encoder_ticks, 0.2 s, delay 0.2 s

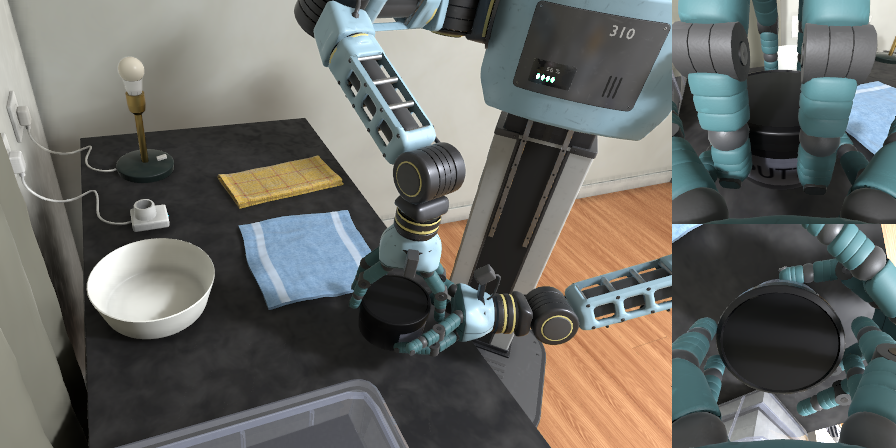R joints 100 34 -122 95 -84 64 132, 487 -159 122, 1 -1 -100, -26 96 -1, 110, tips 19 -63 131, 19 63 131, -19 63 131, -19 -63 131. L joints 51 17 -97 72 -137 -22 -78, 483 -149 97, 33 -94 -10, -94 -33 0, 112, tips 19 91 116, 19 -88 119, -19 -55 131, -19 51 132. Torso joints 680. Camera 1046 -84 665, -76 -25 -60, -38 92 9
3191,2438,664,3131,1094,2777,3549,110,19,-63,131,19,63,131,-19,63,131,-19,-63,131,2629,2240,939,2866,491,1800,1163,112,19,91,116,19,-88,119,-19,-55,131,-19,51,132,680

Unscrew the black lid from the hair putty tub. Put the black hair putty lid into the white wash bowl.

3191,2438,664,3132,1094,2776,3550,93,19,-54,131,19,54,131,-19,54,131,-19,-59,131,2629,2241,939,2867,491,1800,1162,112,19,92,116,19,-87,119,-19,5,119,-19,-7,118,680
